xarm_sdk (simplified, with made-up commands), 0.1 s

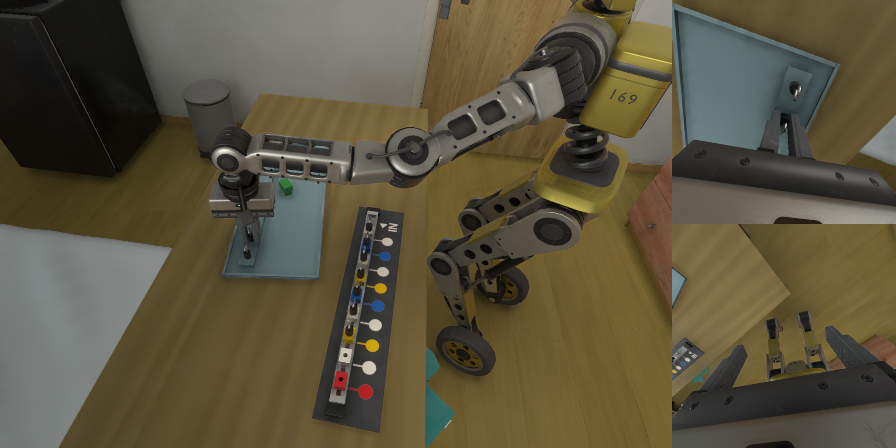R 341 -16 300, 0 0 -100, 0 -100 0, 110. L 419 647 32, 0 0 -100, 78 62 0, 12. Base. Camera -30 984 641, 39 -56 -73, -81 -59 1
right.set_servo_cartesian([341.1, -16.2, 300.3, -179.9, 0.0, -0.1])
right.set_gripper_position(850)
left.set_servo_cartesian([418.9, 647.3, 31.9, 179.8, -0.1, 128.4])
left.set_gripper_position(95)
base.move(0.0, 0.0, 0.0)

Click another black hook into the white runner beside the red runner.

right.set_servo_cartesian([341.1, -16.1, 300.3, -179.9, 0.0, -0.1])
left.set_servo_cartesian([418.9, 647.3, 37.9, 179.8, -0.1, 128.4])
left.set_gripper_position(0)
